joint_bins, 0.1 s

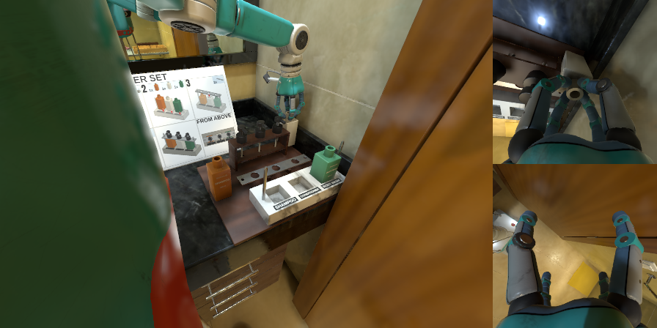R joints 85 140 -38 128 -52 87 -63, 237 -437 625, 56 -3 -83, -7 -100 -1, 126, tips 0 -73 123, 72 0 123, 0 72 123, -72 0 123. L joints 53 53 -56 43 82 -69 -121, 563 510 142, 11 -2 -99, 48 88 3, 17, tips 0 15 123, 16 0 124, 0 -16 124, -15 0 123. Torso joints 600. Base. Head 58 38. Camera 122 73 406, 42 67 -62, 85 -53 0

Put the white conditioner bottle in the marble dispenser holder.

128 128 128 128 128 128 128 255 128 128 128 128 128 128 128 128 128 128 128 128 131 137 130 142 129 119 135 5 128 128 128 128 128 128 128 128 128 128 128 128 128 128 128 128 128 128
